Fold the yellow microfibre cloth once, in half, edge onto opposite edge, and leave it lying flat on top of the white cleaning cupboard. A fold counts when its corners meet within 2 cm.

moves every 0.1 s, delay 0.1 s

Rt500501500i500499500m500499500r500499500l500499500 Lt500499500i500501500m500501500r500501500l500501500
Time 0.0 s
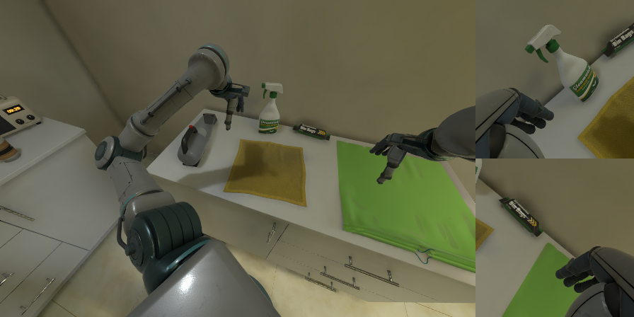C548 R601586324500600499538501592093t515490622i521603619m504605623r487605619l472601598e559511226 L497579374500600501462501407093t515510622i521397619m504395623r487394619l472398598e418578327

R499500500500499500500t500512500i500489503m500488500r500488500l500492504 L501500500500501500500t500488500i500511503m500512500r500512500l500508504
R498500500500497500500 L504501501500502500500
R495501500500493500500t500511500i500492502m500489500r500489500 L508501502501505500500t500489500m500512500r500511500
R493503500500489500500t500511500i500492502m500489500r500490499l501495502 L513502503502509501500t500488500i500508502m500511500r500510500l500505502
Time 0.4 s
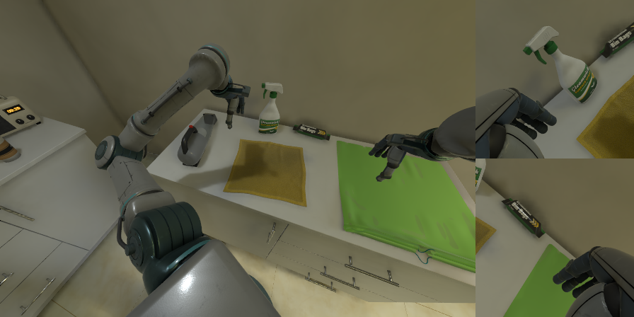C548 R600586324500600499535501594079t515500622i521594622m504595623r488595620l472595602e560511226 L498579374500600501460501408079t515500622i521406622m504405623r488405620l472405602e419578327

R490504499500486500500t500511500i500482501m500488500r500489500l501494502 L519503504502512501500t500489500i500518501m500512500r500511500l500506502
R487505499500483500500t500510500i500483501m500488500r500489500 L524505505502514500500t500490500m500512500r500511500
R484506499500481500500t500507500m500488500r500488500l500495502 L529506506502515500500t500494500i500511500m500512500r500511500l501504502
R481508499500480500500t500505500i500498500m500495500r500490500l500496502 L534507507502515501500t500495500i500502500m500505500r500510500l500503501
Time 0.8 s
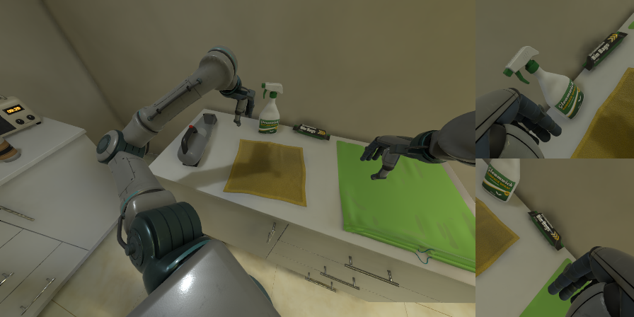C548 R595588323500600499513501599052t515512622i521577623m504581623r488582620l472589604e567512222 L506581376499600504444503418051t515488622i521423623m504419623r488418620l472411604e420575329

R478509500500480501500t500505500i500497500m500494500r500495500l500495502 L540509508502515501500t500495500i500503500m500506500r500505500l500504502
R477511500500481501500t500506500r500497500l500491502 L544511509503516500500t500494500r500504500l500508502
R476512499500481500500t500497500i500496500m500498500l500490502 L545512510503516500500t500503500m500502500l500511502
R475513499500481500500t501506498i500493499m500496499 L544513510502515500500t500494498i500507499m500504499
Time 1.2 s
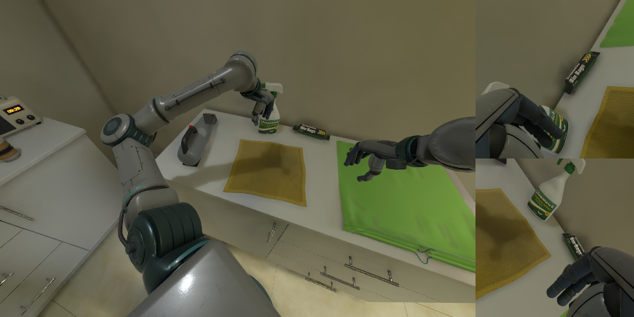C548 R585592323500600499484501599041t515518622i521574623m504574623r488574620l472581607e576516220 L524585380499600508426504433040t515482622i521426623m504426623r488425620l472418606e427566333

R475514499500480500500t500502500i500500499m500499500l500498500 L545514510502515500500t500498500i500501500m500501500l500501500
R478516499500480501500i500502500l500499500 L545515509503516499500t500497500l500501501
R479517499500481501500t500503500i500501500m500499500 L545517509503516499500t500497500i499500500m500501500
R480518499500481501500t501513497i500493500m500496499 L544518509502515500500t500498500i500499500m500499500l501504501
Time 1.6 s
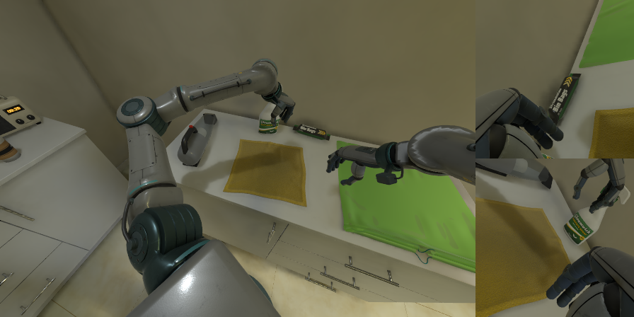C548 R575599323500600499455501589037t515520622i521573623m504573623r488574620l472576607e583522221 L543591384500599511412505453037t515480622i521428623m504428623r488427620l472423607e440557339

R480520499500481500500t500501500i500501500m500501500l501498500 L543520509502515500500i500499500l500501500
R483522500500481500500i500503500m500502500 L542522509502516500500
R484523500500480500500 L541525508502516500500
R487524500500481500500 L539529508503515500500
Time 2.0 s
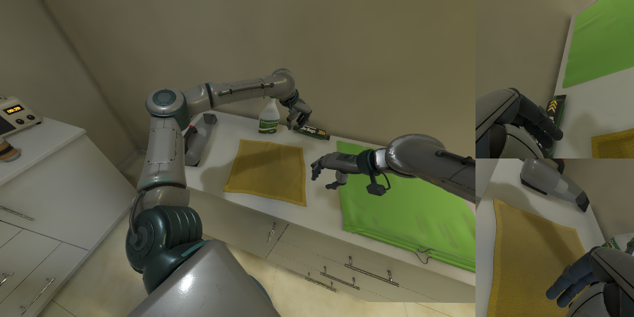C548 R567607323500600500431500573034t515523622i521572623m504573623r488574620l473574607e588530226 L561599388501599514403505474035t515478622i521427623m504427623r488427620l472425608e456554343

R489524499500481500500 L534531506503515499500e534518506
R492523499500481500500 L527532505502516499500e529522504
R494521500500481500500 L520532504502516500500e525522502
R496518501500481500500 L514529503502515500500
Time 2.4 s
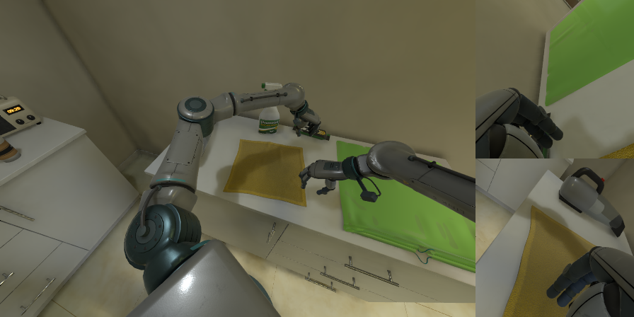C548 R563617322501600500413500550036t515522622i521573623m504573623r488574620l473574607e591540232 L575612391504598517400505498035t515478622i521427623m504427623r488427620l472424608e472560345

R498515500500482500500 L508524501502514500500
R499512500500484500500 L504519500502513500500
R499508499500488500500 L502514500502510500500
R499505500500493500500 L500509500501506500500
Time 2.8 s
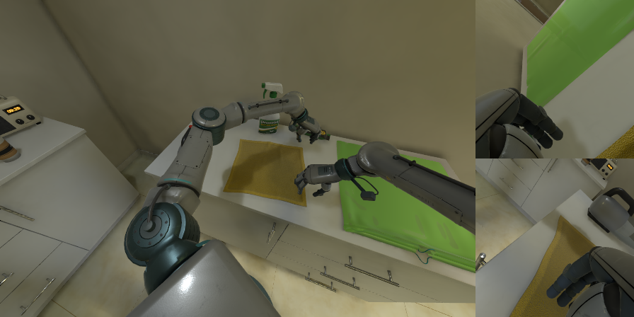C548 R562623322500600500403500526036t515522622i521573623m504573623r488574620l473574607e592548238 L578622392507598519402503518035t515478622i521427623m504427623r488427620l472424608e479568345

R500503500500496500500 L500505500501503500500
hold
hold
R500501500 L500501499
R500505500 L498505498
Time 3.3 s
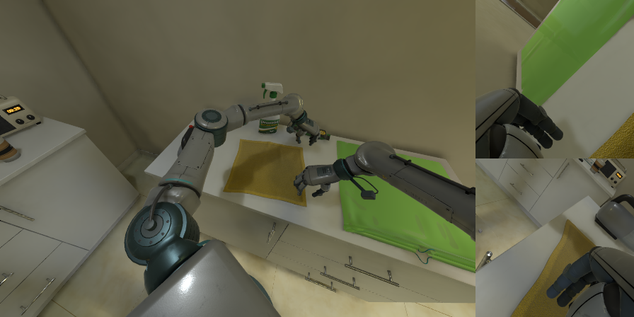C548 R562624322500600500402500521036t515522622i521573623m504573623r488574620l473574607e591550240 L578624392508598520402503522035t515478622i521427623m504427623r488427620l472424608e480569345

R500511500 L497511498
R500517500 L497519498
R500521500 L498523498
R500519500 L498521499
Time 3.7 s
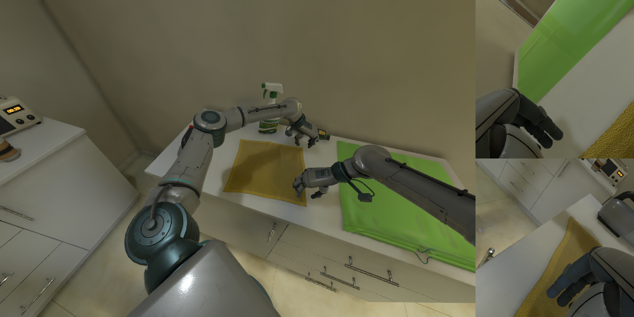C548 R562629322500600500402500521036t515522622i521573623m504573623r488574620l473574607e592552241 L577629391508598520402503522035t515478622i521427623m504427623r488427620l472424608e479571345

R500515500 L499516500
R500511500 L499511500
R500509499 L500509499
L500509500
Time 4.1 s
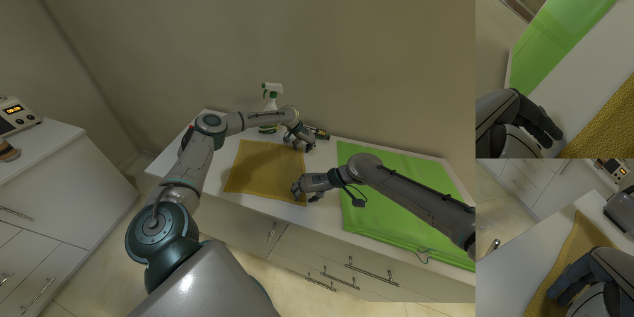C548 R562636322500600500402500521036t515522622i521573623m504573623r488574620l473574607e592556242 L577635391508598520402503522035t515478622i521427623m504427623r488427620l472424608e479573345

R501505500499500500500
R501505501m500501501 Lt502501501
hold
Rt500506500i500497501m500497501r500494500l499491501 L500508501t502497501i500505500m500505500r500506500l500505500
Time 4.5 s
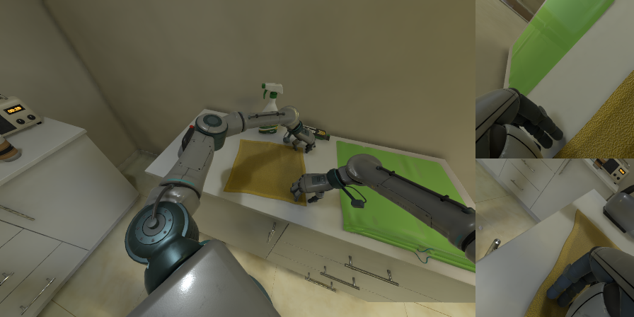C548 R562636323500600501402500521036t515522622i521573623m504572622r488574620l473574607e592557243 L577635391507598520402503522035t514477621i521427623m504427623r488427620l472424608e480573346

R501504501m500496501 L499505501
R500503501i500495500m500496500r500494500l500494500 L499503501t501497501i500505500m500505500r500507500l500505500
Rt500505500i500490499m500495500r500494500l501501500 L500503501t501496500i500505500m500505500r500506500l500506500
R501504501t500504500i500490499m500495500r500494500l500491499 L500503500t501496500i500505500m500505500r500506500l500506500
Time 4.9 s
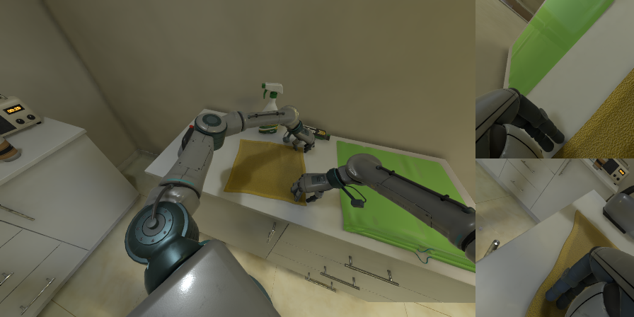C548 R561636323499600500402499521027t515527622i521569623m504569623r488567620l472566608e592556242 L577635391507598520402503522028t514475622i521432623m504432623r488433620l472430608e480573346

R501503501t500504500i500493499m500495500r500494500l500493500 L499503500t501495500i500505500m500505500r500506500l500506500
R500503501t500505500i500495499m500496500r500494500l500498500 L499503501t502495500i500506499m500505500r500506500l500505500
R500503501t500505500i500495499m500496500r500494500l501495499 L499503501t502495500i500505499m500505500r500506500l500504500
Rt500505500m500496500r500494500l500494499 L499503500t501495500i500504499m500505500r500506499l500504500
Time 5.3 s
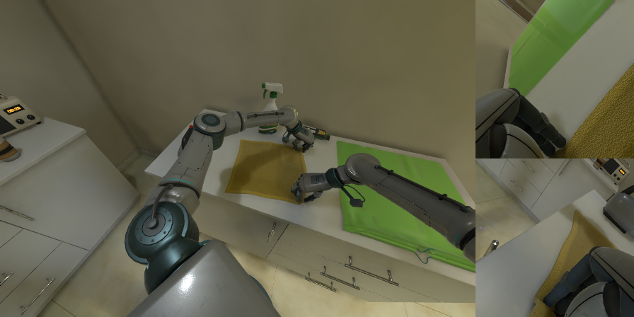C548 R561636323500600500402500521014t515532622i521561622m504563622r488560620l472561608e592556243 L576635391508598520402503522017t514471622i521439622m504438623r488441620l472437608e479573346

R501503501t500505500i500499500m500496501r500494500 Lt501495500m500505500r500506499l500504500
R500503501t500505500i500496499m500497501r500494500l500498500 L500503500t501495500m500505500r500506500l500504500
Rt500506500i500496499m500496501r500494500 L499503500t501495500i500499500m500505500l500504500
R500503501t500506499i500496499m500496500r500494500l500499500 Lt501494500m500506500r500505500l500505499
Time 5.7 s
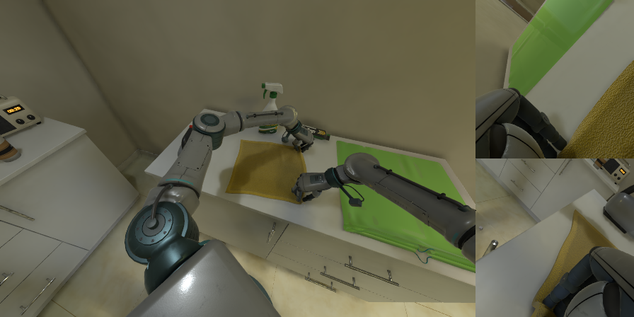C548 R560636323500600500402500521006t515536623i521557622m504558623r487553620l472555607e591556243 L575635391508598520402503522009t514467622i521441622m504444623r487448620l472442608e478573346

R500503501t500508499i500496499m500495500l500495499 L499503500t502494500m500506500l500505499
R500504501t500508499m500495500 Lt502494500i500495501m500506500l500505499
R500504501t500504499i500496499m500495500 Lt502493499m500505499l500501500
R499504501i500499499m500494499 L499503501t502492499l500503499
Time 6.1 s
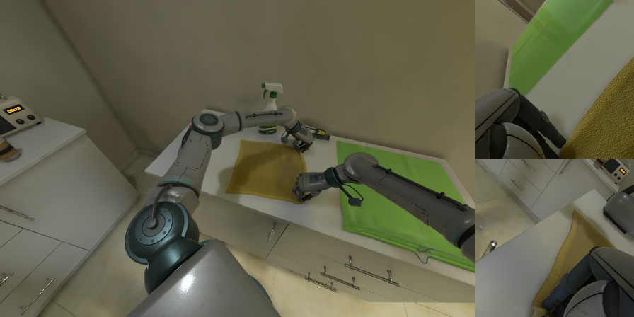C548 R560635323500600500402500521002t515537624i521556621m504554623r487548620l472551606e591556244 L575635391508598520402503522005t513463623i521437623m504449624r487452619l472448607e477573346

Rt501513496i500496499m500497499 Lt502495499r500499500l500501500
R500504501t502525489i499490497m500495497 L499503501t503486495i500506499m501507497r500498500l500499500
R500504501t504535482i499485494m501492495 Lt505475488i499513497m501511495l500499500
Rt505536480i498483493m501491495 Lt506467482i499518495m502513493
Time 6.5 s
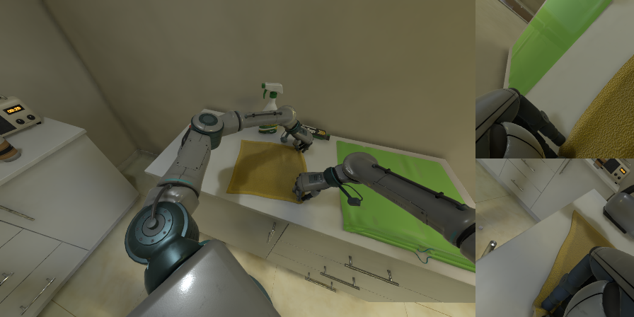C548 R560636324500600500402500521000t515538623i521554621m504553623r487548620l472550606e591556244 L574635391508598520402503522002t514460622i521437623m504449625r488451619l472448607e477573346

hold
Rt505536480m501489495 L500501500t504476485
R499498500i493488494 L499496500t504477486m502506497
R498491500i493488495 L498490501
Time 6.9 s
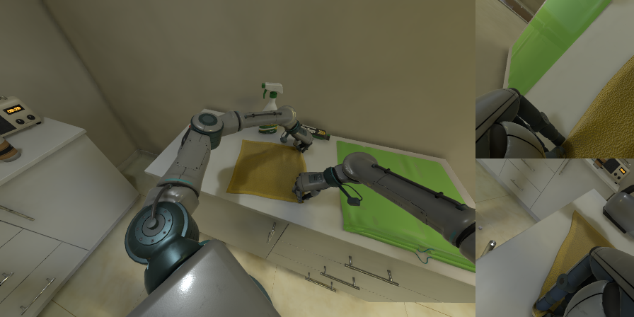C548 R559635324500600500402500521000t515540623i527551620m505553623r487548620l472550606e591556244 L574635391508598520402503522000t516451619i521437623m503456621r487450619l472448606e477573346

R495482501 L495481502i499518495e493496501
R491474502i495485493m500487494 L492474502r500501500
R488472502t505535480 L488472502t503483489l500501500
R487476502 L488475502
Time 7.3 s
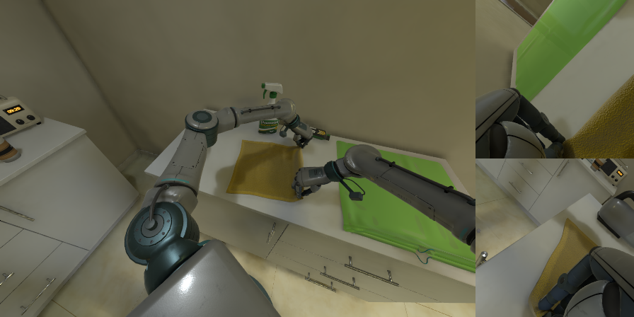C548 R557627324500600500402500521000t513541623i523553621m504554624r487548620l472550606e590552243 L571627391508598520402503522000t516446617i521436623m504458620r487451619l472448606e474571346

R492485502i498483492 L492486502
L498496501
hold
Ri497483493
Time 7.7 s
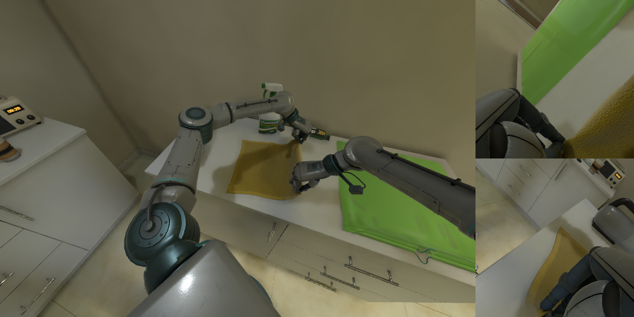C548 R554622325500600500402500521000t514541623i523553621m504554624r487548620l472550606e588548243 L569622392508598520402503522000t516446617i521436623m504458620r487451619l472449606e470568346

hold
hold
L500500500
R499499500 L499499500
R497496500500500501500 L497496501
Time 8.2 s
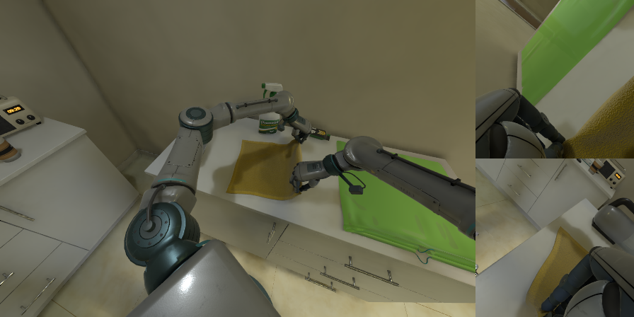C548 R554622325500600500402500521000t513541623i521553621m504554624r487548620l472550606e588548243 L569622392508598520402503522000t516446617i521436623m504458620r487451619l472449606e470568346

R493492501501500502500 L493491502
R487486502501500503500 L487485503501500500500
R479481503501500504500 L479481504
R470477505501500505500 L470477506501500501500
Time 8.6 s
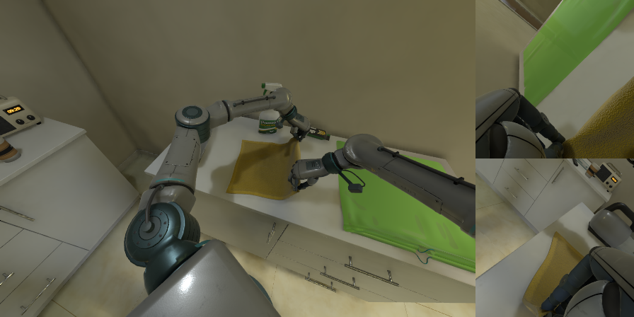C548 R551619325497600501402497521000t513541623i521553621m504554624r487548620l472550606e588547242 L566618392508598520402503522000t516446617i521436623m504458620r487451619l472449606e467567346

R463477507501500505500 L463477508
R457482508501500504500 L457482510501500500500
R453490508500500504500 L453491511
R452501508501500505500 L452502511501500501500
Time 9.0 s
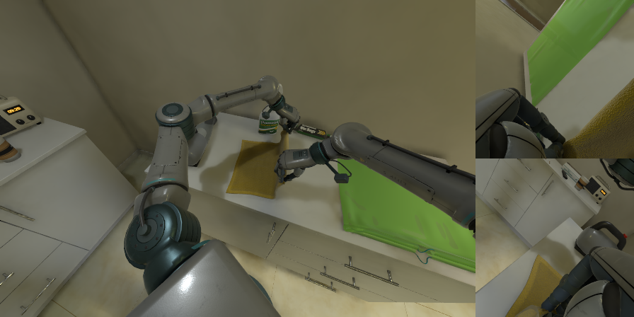C548 R536610328491600502403491521000t513541623i521553621m504554624r487548620l472550606e584544245 L551609396507597522402502522000t516446617i521437623m504458620r487451619l472449606e455564345

R455512508501500505500 L455513511
R458522507501500505500 L458524510
R463529507501500505500 L463531509501500500500
R467534506501500505500 L468536508
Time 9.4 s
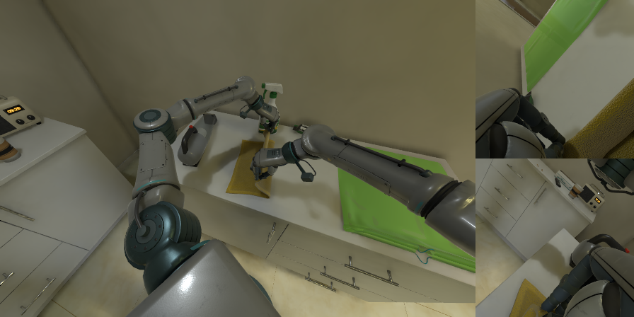C548 R516613332484599503404484521000t513541623i521553621m504554624r487548620l472550606e577547252 L531614400507597523402502522000t516446617i521437623m504458620r487451619l472449606e442568341

R473535504502500504500 L474535507501500501500
R480531503502500504500 L480531505501500501500
R487525502501500504500 L487524503
R493517500501500503500 L493516502
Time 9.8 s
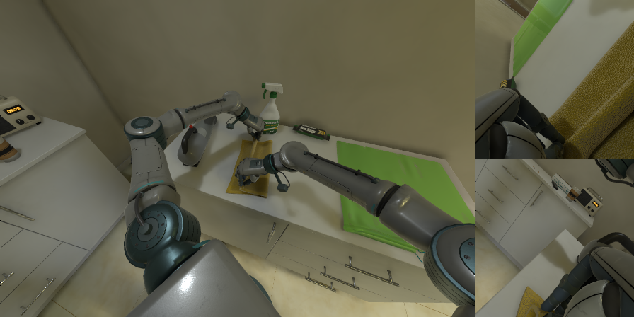C548 R503627334478597505405478521000t513541623i521553621m504554624r487548620l472550606e573557258 L519628402506597524402501522000t516446617i521437623m504458620r487451619l472449606e435572338

R497510500501500502500 L496509502
R499505499 L498504501
hold
hold
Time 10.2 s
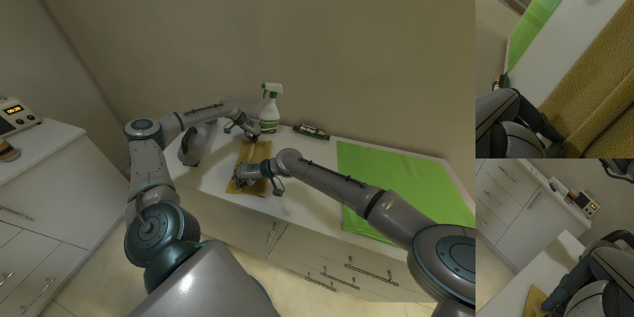C548 R501632334475597506406474520000t513541623i521553621m504554624r487548620l472550606e573562259 L517633403506597525402501522000t516446617i521437623m504458620r487451619l472449606e434572338

hold
R501500499t506532483i499485494m501489495r500501500l500501500 L500499501t503486491i500516496m501501499r500498501l499498501
R501499499t504512494i500501500m500503499r499511502l498509502 L500497501t501503500i500504499m499489503r499486502l496489502
R501498499t502485499i500517503m500523501r499529502l498528501 Lt499530505i500490501m498469504r499472502l498473501
Rt503471499i500530502m501532500r499533499l500532499 L501497500t499539506i500478500m498459503r499469500l500469499
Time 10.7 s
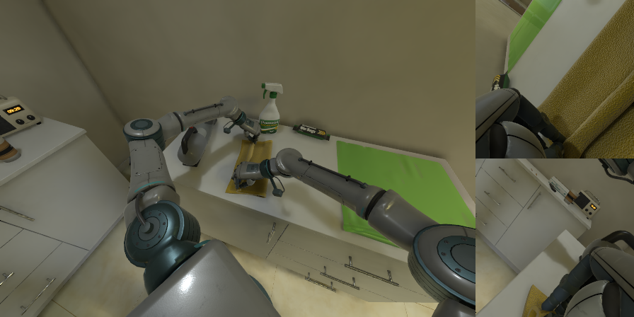C548 R501631334475597506406474520000t512541623i521554621m503557624r487554621l471555607e573562259 L517632403506597525402501522000t517448617i522437623m504454621r487444621l470443608e434572338

R501498500t502465499i500529501m501526499r501525498l502525498 L501497500t498539505i500479500m500466501r501481499l503476497
R501497500t500477499i500517499m501513497 L500497500t499524501i500487499m502484498
R501493500t500491499i500506499m500503498r501505499l501506498 L500493500m501495498r501494499
R501488500t500499500 L499487499501500500500t500503499r500495499
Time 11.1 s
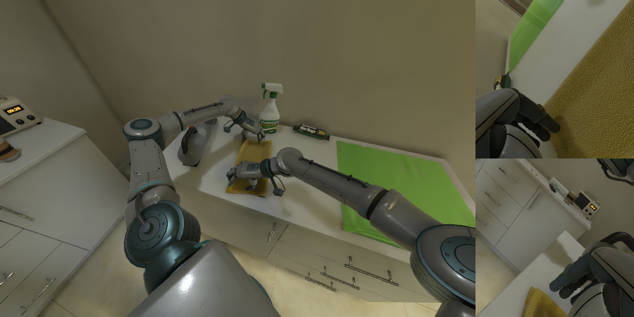C548 R501630334475597506406474520061t515509622i521584623m504586623r487584620l472584606e573561259 L517631403506597525402500522058t515489623i521416623m504416623r487419621l472415605e434572338

R502477498 L498476498m500499500l500499500
R504467496 L495467496
R508464493 L491463493
R512465489 L487465491
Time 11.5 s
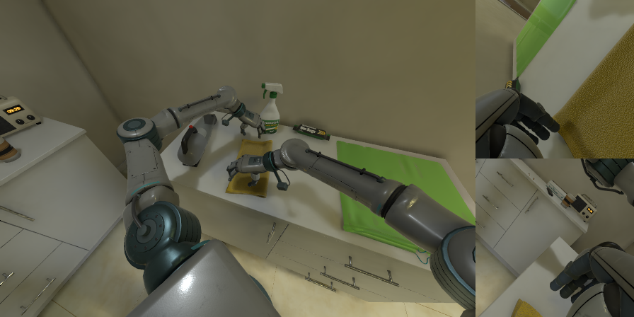C548 R503619333475597506405474520061t515510622i521585623m504586623r487586620l472587605e575555256 L515620402506596526402501522060t515490622i521415623m504415623r487414620l472414605e432571337

R516468486 L483469488
R518473484 L481473486
R515482487 L483481488
R510490491 L489489492
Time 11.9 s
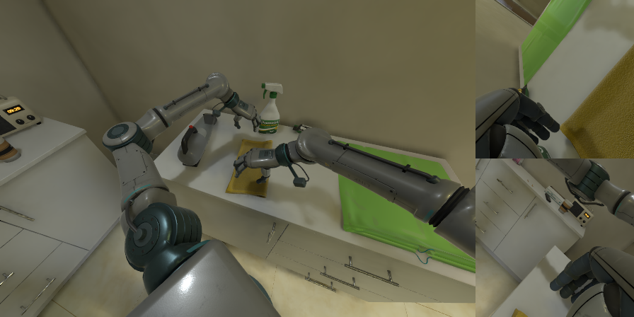C548 R509606327475597506406474520061t515510622i521585623m504586623r487586620l472587605e580546249 L508607396506596526402501522060t515490622i521415623m504415623r487414620l472414605e425572333

R505496496 L495497497
hold
L500500500
hold
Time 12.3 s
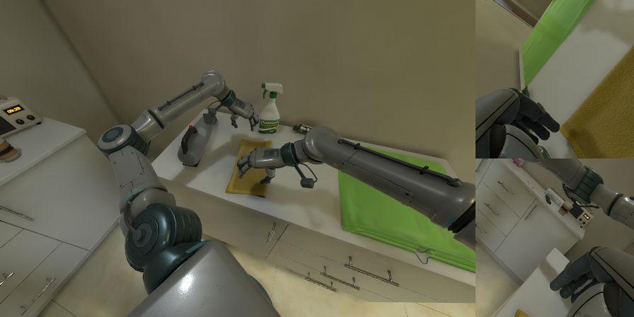C548 R511604325475597506405474520061t515510622i521585623m504586623r487586620l472587605e582544246 L506605395506597525402501522060t515490622i521415623m504415623r487414620l472414605e423573331

hold
hold
hold
hold
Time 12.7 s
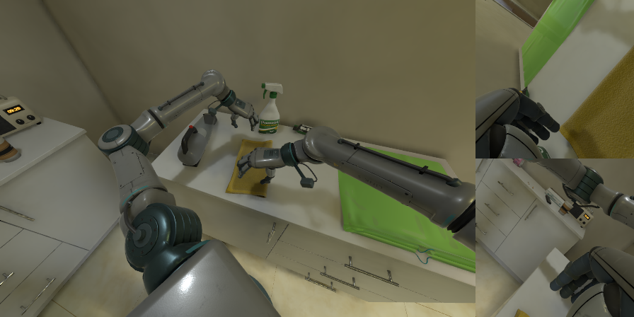C548 R511604325475597506405474520061t515510622i521585623m504586623r487586620l472587605e582544246 L506605395506597525402501522060t515490622i521415623m504415623r487414620l472414605e423573331

hold
hold
hold
hold
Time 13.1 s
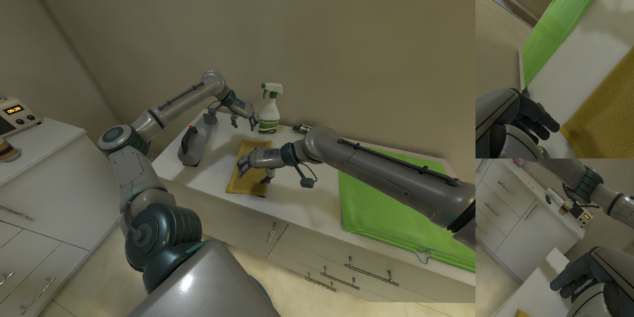C548 R511604325475597506405474520061t515510622i521585623m504586623r487586620l472587605e582544246 L506605395506597525402501522060t515490622i521415623m504415623r487414620l472414605e423573331

done
